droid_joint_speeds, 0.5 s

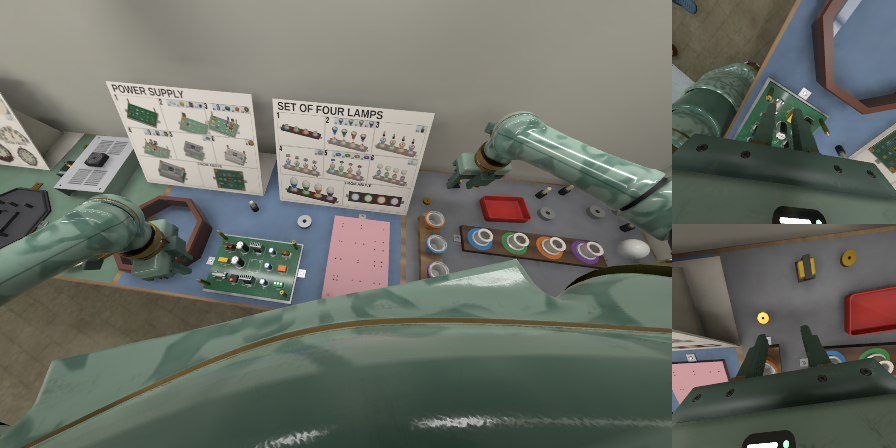R joints 19 67 -31 103 84 -88 63, 410 -439 111, 18 -4 -98, -21 -98 0, 46. L joints 39 66 -63 122 90 -98 -6, 328 305 111, -1 1 -100, 100 1 -1, 23. Torso joints 424. Base. Camera 101 -13 628, 44 -9 -89, -21 -98 0

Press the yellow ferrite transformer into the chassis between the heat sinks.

[0.14, -0.14, 0.00, -0.34, 0.01, -0.01, -0.26, 0.58, 0.00, 0.00, 0.00, 0.00, 0.00, 0.00, 0.00, 0.79, 0.000, 0.000, 0.001, -0.001]
